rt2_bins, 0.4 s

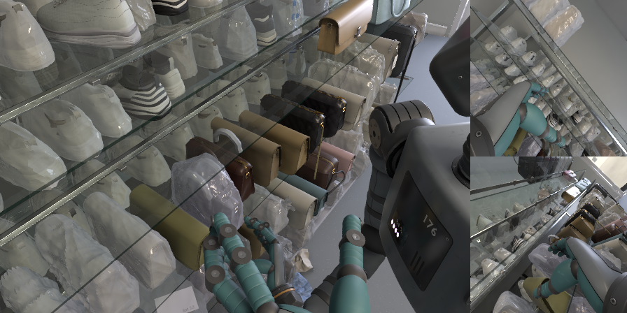R 349 -200 169, 81 -58 6, -58 -79 21, 87, tips 15 -3 125, 21 98 126, 4 100 125, -12 100 122, -28 100 105. L 329 104 602, -3 -100 6, -99 3 -10, 96, tips 15 12 123, 21 -106 124, 4 -106 125, -13 -107 122, -28 -104 102. Camera 386 299 866, -6 -74 -66, -99 10 -3

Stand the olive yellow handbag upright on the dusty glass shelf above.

0 134 131 105 159 140 123 17 128 128 127 128 128 128 128 127 128 128 128 128 129 127 128 128 128 128 128 128 128 0 128 128 128 128 128 128 128 128 128 128 128 128 128 128 128
